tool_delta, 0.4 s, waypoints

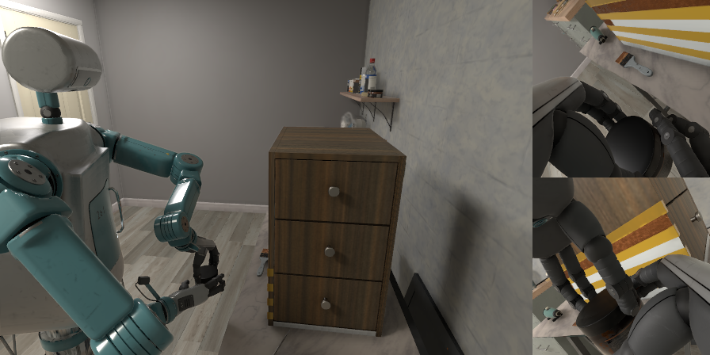R -188 559 772, 6 22 97, 99 -11 -4, 90, tips 9 -4 124, 22 103 125, 4 99 126. L -178 534 776, 1 100 1, -37 1 -93, 63, tips 13 -8 124, 22 -85 125, 4 -86 126. Camera 667, 0 30 95, 100 0 0

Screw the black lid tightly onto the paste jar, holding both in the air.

R500505501500497506498t500500500i500496501m500500500 L500500499500500491485t506458491i499530495m501516496
